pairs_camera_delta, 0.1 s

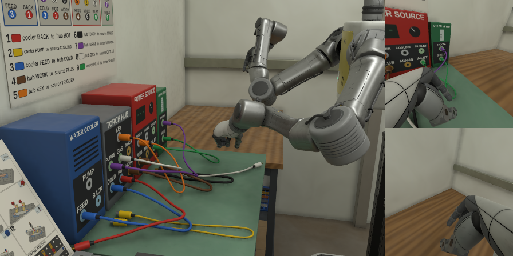R 263 -286 1831, -41 90 13, -21 -23 95, 18, tips 15 27 134, 16 75 136, 7 47 80, -11 43 71. L 140 58 1329, 30 62 72, 88 11 -46, 7, tips 16 -34 134, 17 -67 135, 7 -47 81, -11 -44 71. Base. Camera 507, 0 -96 -27

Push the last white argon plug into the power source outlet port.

R: position x=+0 y=+0 z=+0 thumb thumb_x=+0 thumb_y=+0 thumb_z=+0 index index_x=+0 index_y=+0 index_z=+0 middle middle_x=+0 middle_y=+0 middle_z=+0 ring ring_x=+0 ring_y=+0 ring_z=+0 | L: position x=+20 y=+3 z=-5 rotation rx=+0.0 ry=+9.3 rz=+2.0 grip=+1 thumb thumb_x=+0 thumb_y=+0 thumb_z=+0 index index_x=+0 index_y=+0 index_z=+0 middle middle_x=+0 middle_y=+0 middle_z=+0 ring ring_x=+0 ring_y=+0 ring_z=+0 | base forward=+0 left=+0 turn_left=+0.0
